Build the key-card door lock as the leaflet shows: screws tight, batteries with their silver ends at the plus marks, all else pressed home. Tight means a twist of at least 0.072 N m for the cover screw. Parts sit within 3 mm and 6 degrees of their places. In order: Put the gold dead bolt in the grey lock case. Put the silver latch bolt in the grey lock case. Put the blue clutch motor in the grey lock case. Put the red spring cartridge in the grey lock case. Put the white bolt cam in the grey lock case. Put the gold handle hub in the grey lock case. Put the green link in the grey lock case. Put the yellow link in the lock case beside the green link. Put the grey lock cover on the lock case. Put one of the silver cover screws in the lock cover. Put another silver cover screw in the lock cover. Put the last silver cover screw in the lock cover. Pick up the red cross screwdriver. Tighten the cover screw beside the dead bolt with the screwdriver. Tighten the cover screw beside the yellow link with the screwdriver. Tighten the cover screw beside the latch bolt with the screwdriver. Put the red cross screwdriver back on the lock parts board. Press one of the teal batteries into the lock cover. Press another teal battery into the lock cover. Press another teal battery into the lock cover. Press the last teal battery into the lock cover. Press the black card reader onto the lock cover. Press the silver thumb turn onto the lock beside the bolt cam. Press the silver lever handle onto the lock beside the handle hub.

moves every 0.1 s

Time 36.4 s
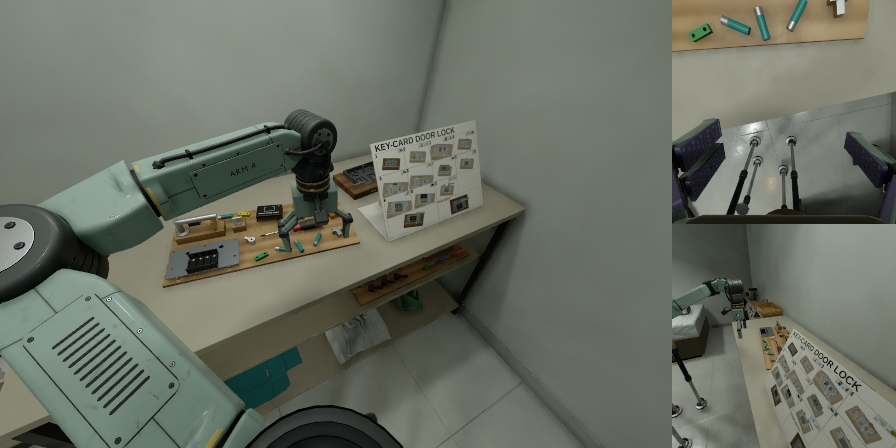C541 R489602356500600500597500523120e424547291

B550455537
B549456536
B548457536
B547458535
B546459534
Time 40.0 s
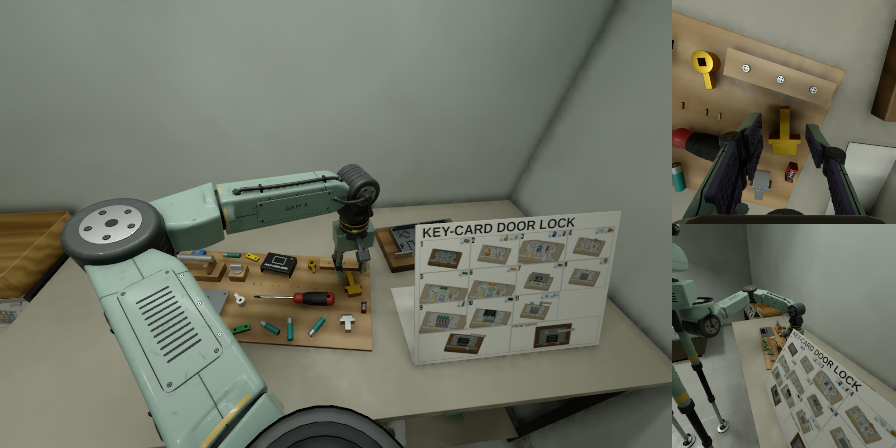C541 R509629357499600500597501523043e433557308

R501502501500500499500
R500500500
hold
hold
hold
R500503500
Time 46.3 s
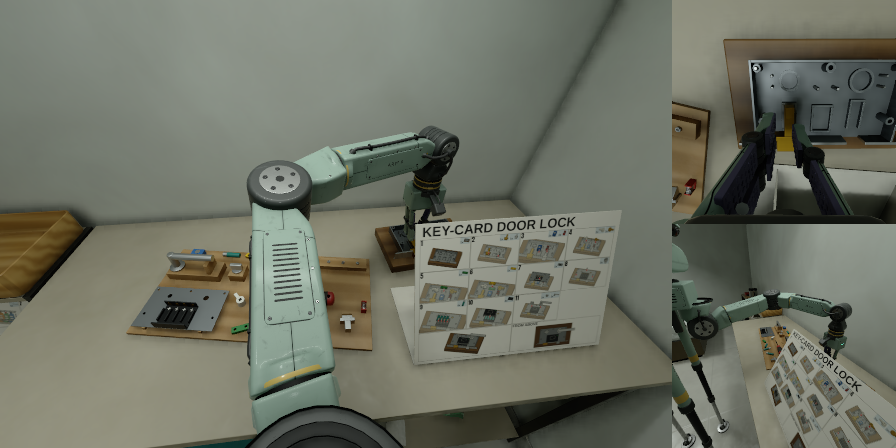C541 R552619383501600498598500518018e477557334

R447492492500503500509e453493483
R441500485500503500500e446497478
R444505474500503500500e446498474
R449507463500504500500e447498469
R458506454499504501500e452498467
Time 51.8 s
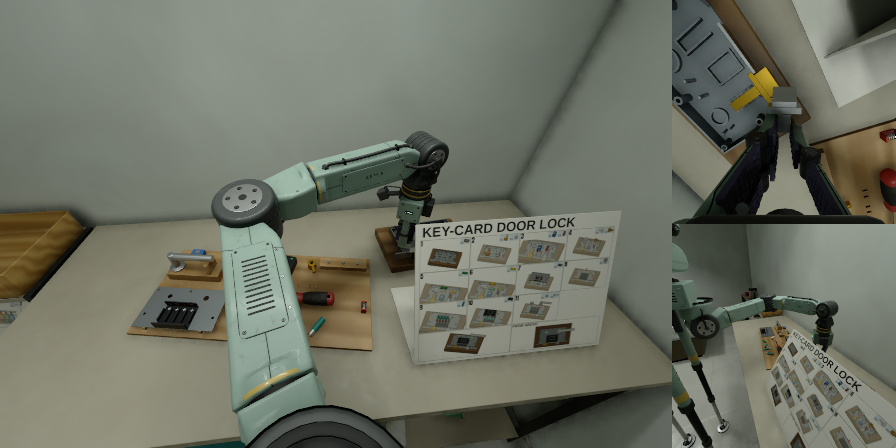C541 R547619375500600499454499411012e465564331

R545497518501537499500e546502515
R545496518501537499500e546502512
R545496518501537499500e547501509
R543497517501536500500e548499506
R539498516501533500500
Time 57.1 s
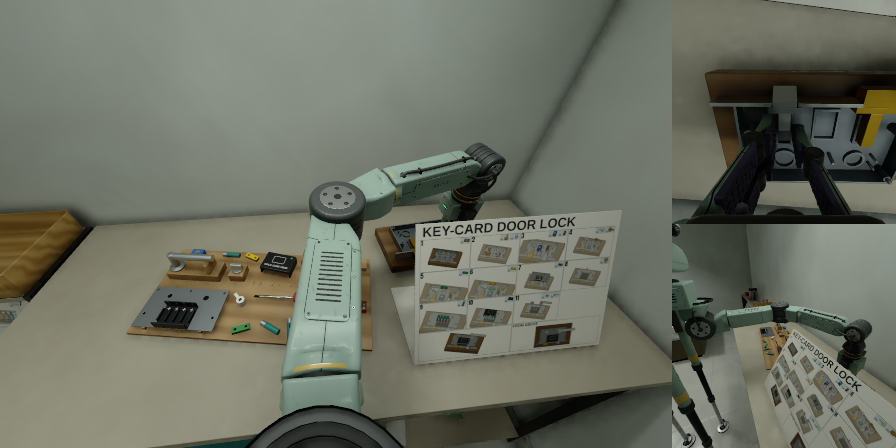C541 R579627387498599511402501480017e500569338

R496467500
R485465499500498500500
R469475498500494500500e473484498
R453486499499490500519e458490496
R443496498498488500500e451495494
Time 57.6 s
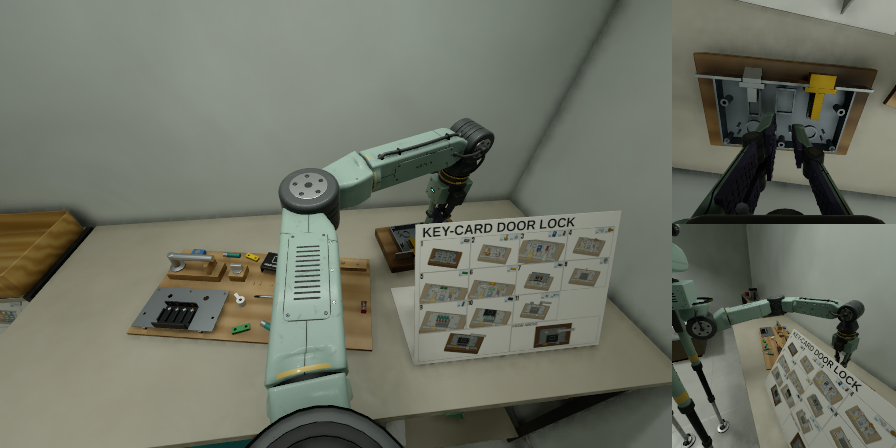C541 R564615387498599511404501470019e489562337

R438502497498487500500e447500491
R436504497498486500500e446501487
R434504497498486500500e447502484
R435503497498487500500e450502481
R436503497498487500500e452502478
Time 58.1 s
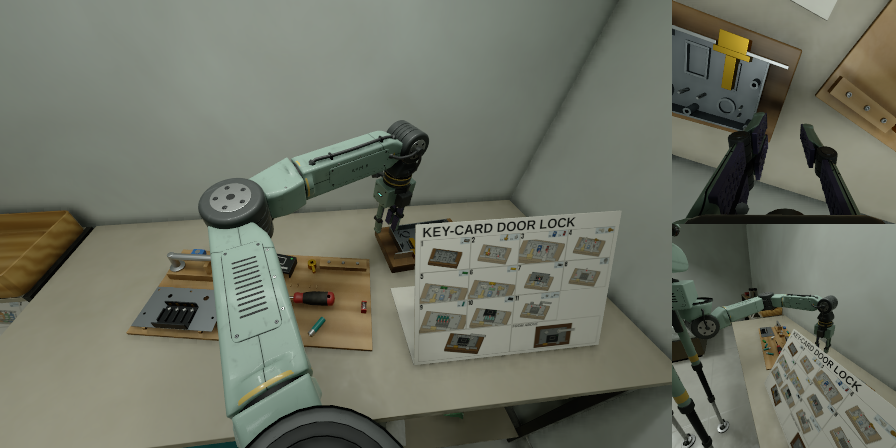C541 R530616385496600508414501448036e462563330

R434504497499486500500e454503476
R435504497499486500500e458503475
R437503497498487500500e462504474
R436503497498487500500e465502473
R436503497499487499500e468503473
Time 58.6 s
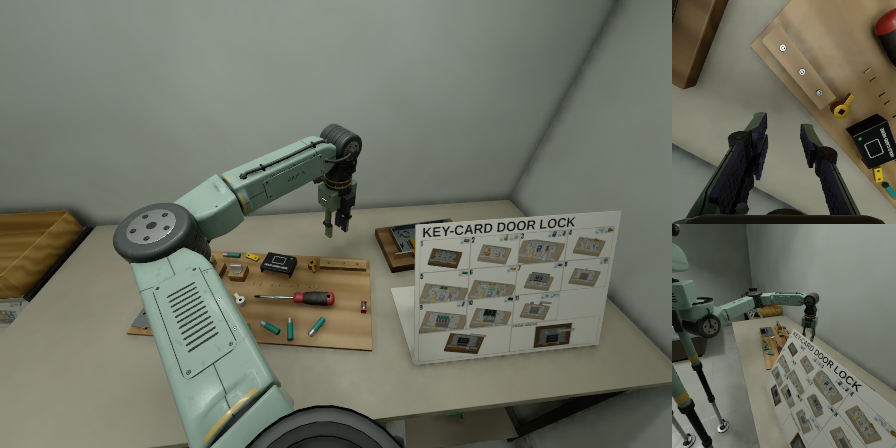C541 R496618384496600505430500429036e439565316

R436503497499486499500e471502473
R436503497499486499500e474502473
R436503497499487500500e477503474
R434504497499487500500e479503474
R436503497499487499500e482503476
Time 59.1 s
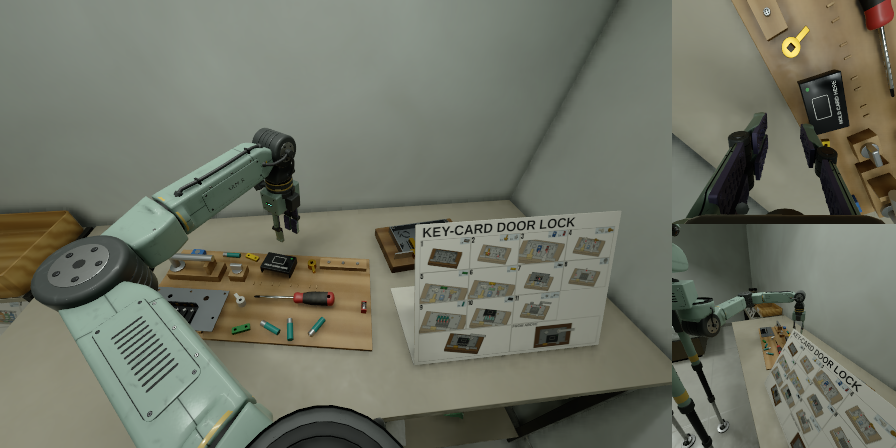C541 R462620382497600502449500414036e425566301

R436503497499487499500e485501478
R435502497499487500500
R436503497500487500500
R435503497500486500500e492502487
R437503497500487499500e494501490
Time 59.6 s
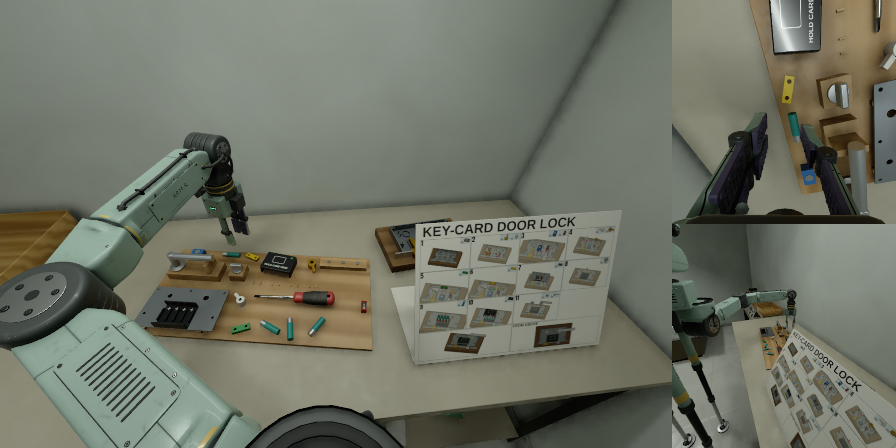C541 R428621381499600500472500404036e419568291

R438502497500487499500e497500496
R442503497500488500500
R449506498500489500500
R459510499500491500500
R473514500500494501500
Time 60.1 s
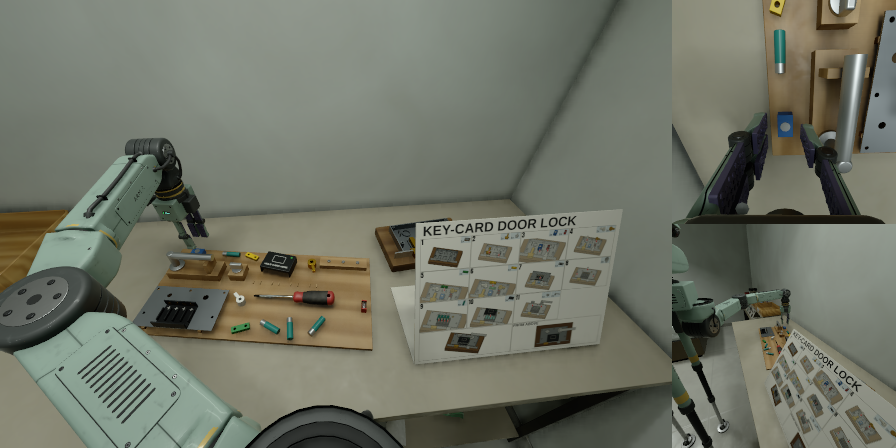C541 R401624379501600500491500400036e419569291

R486515500
R496512500
hold
hold
hold
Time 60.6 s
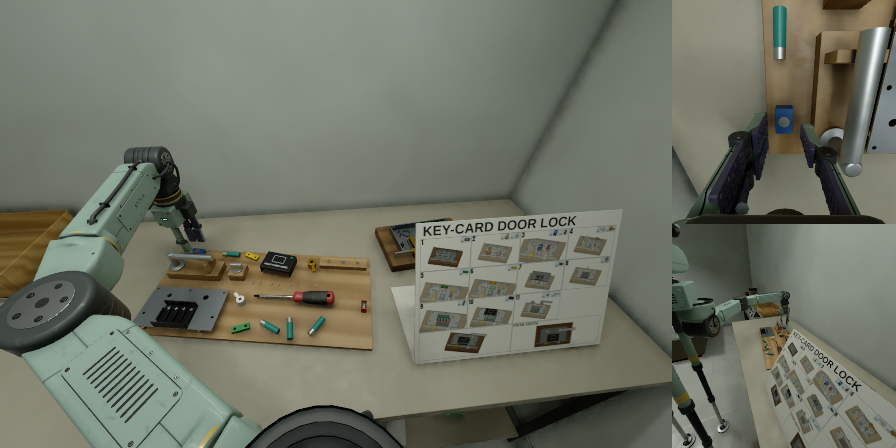C541 R399627379500600500492500400036e419572291

hold
R500504500
R500507500500500499500e500499500
R500512500e500502501
R499514500
R500514500
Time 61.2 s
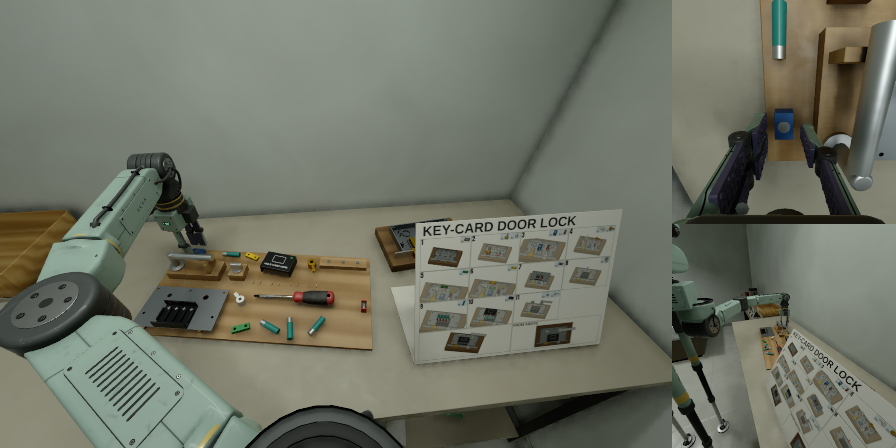C541 R399632379501600500492500400036e418573291

R500509500
R500505500
R500502500500500500475
hold
hold
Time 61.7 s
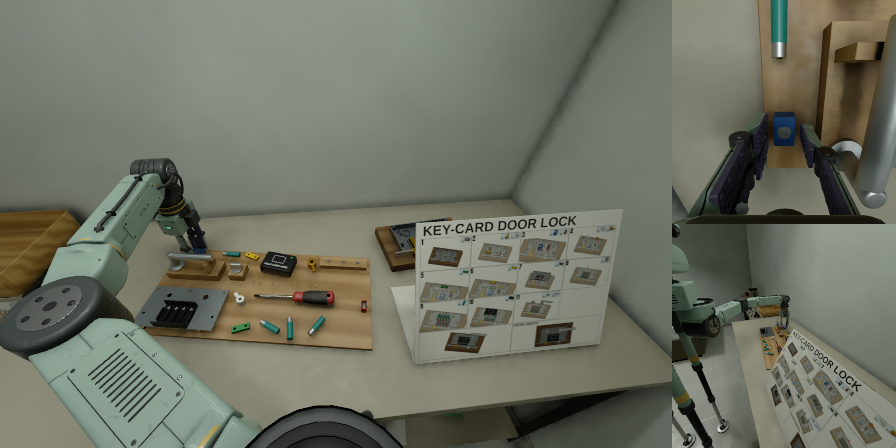C541 R399634379500600500492500400033e418575291

hold
hold
hold
hold
hold
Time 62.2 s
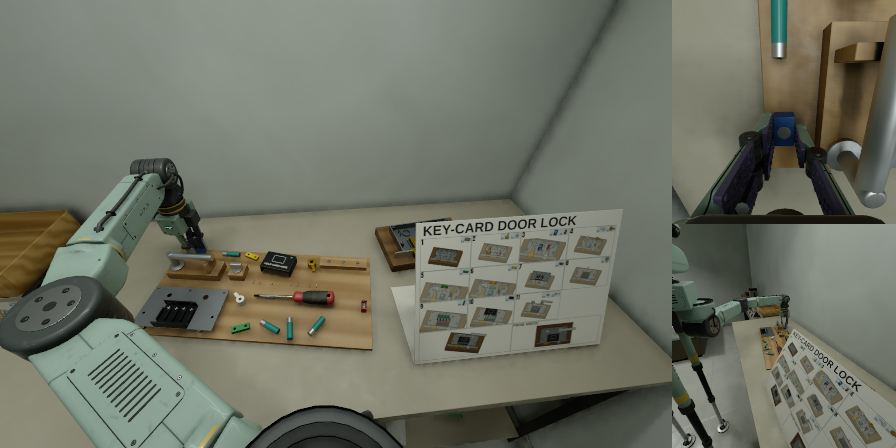C541 R399634379500600500492500400021e418575291

R500499500
R500494500
R501486500
R508476500
R518469501500501500500
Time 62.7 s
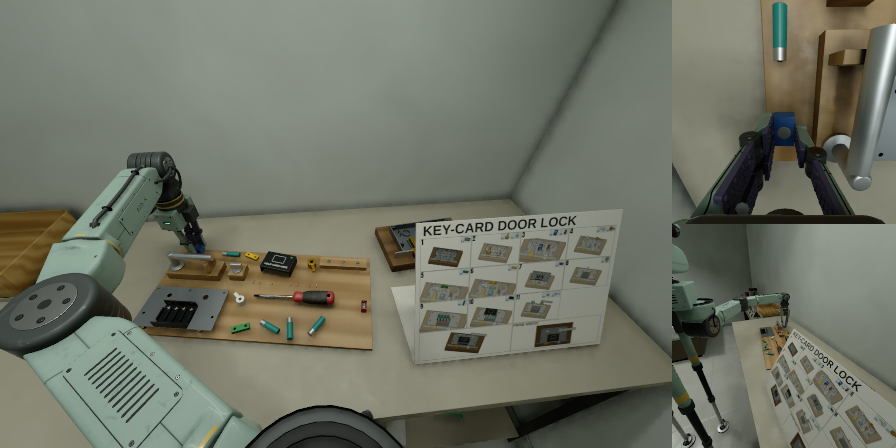C541 R400629379501600500492500400021e418572291

R532475501500506500500e499485498
R544487502500512500500
R554495502499515500500
R561498503499515499500e503499505
R563498503500514499500e504497507
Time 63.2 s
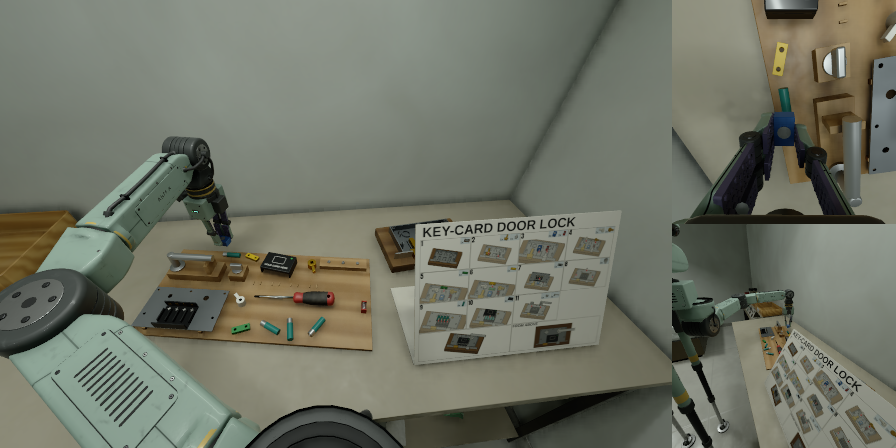C541 R423622380500600500473500404021e418569290

R564498503500514499500e506497510
R563497503500514500500
R565498503500514500500
R563498502500513499500e513498520
R562498502499514499500
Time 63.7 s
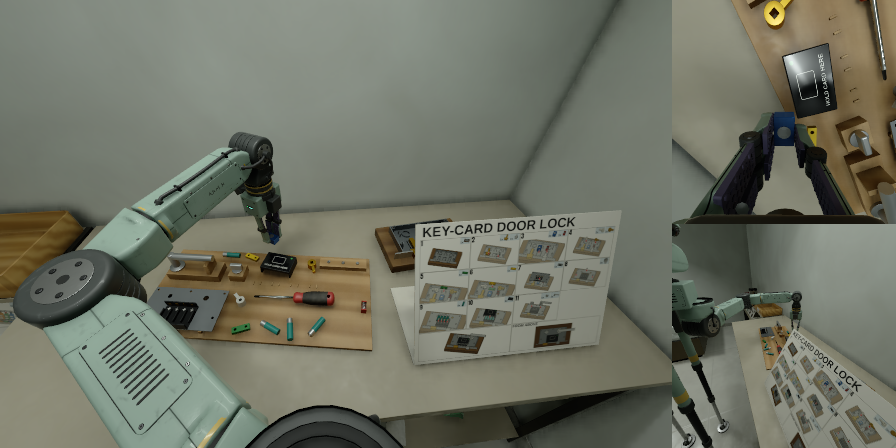C541 R457621382500600501450500414021e423568298

R563498502499514499500
R564498503500514500500e521499526
R564498503500514500500e524497527
R564497503500514500500e528497529
R562498502500514499500e529498527
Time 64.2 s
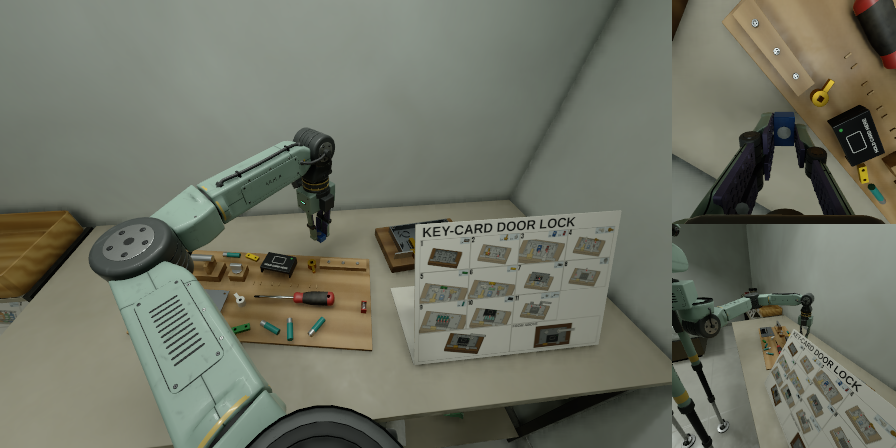C541 R491620383499600500429499429021e435567313

R564498502500514499500e532498527
R563498502500514499500e535499527
R563497503500514499500e539499527
R562498503501514500500e540499524
R564498503501514500500e546498524
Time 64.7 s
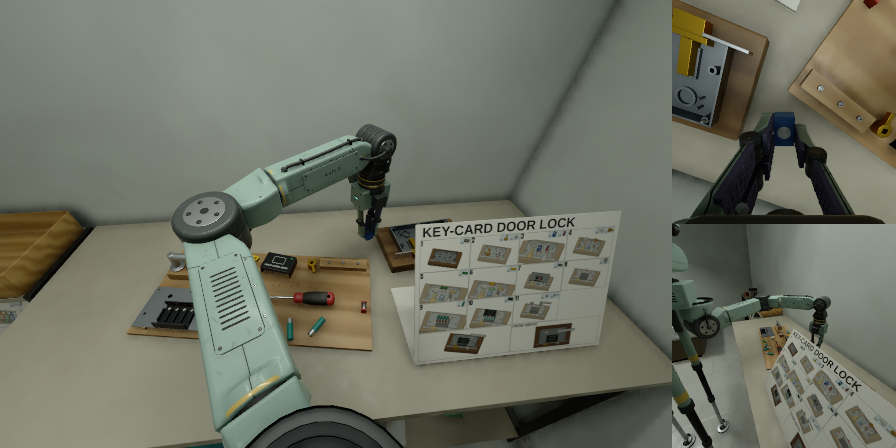C541 R524619384500600499413500450021e455566327

R564498502501514500500e547500521
R562498502500514499500e548501518
R561497502500513499500e550498515
R556499503501512499500e547498511
R547503502501511499500
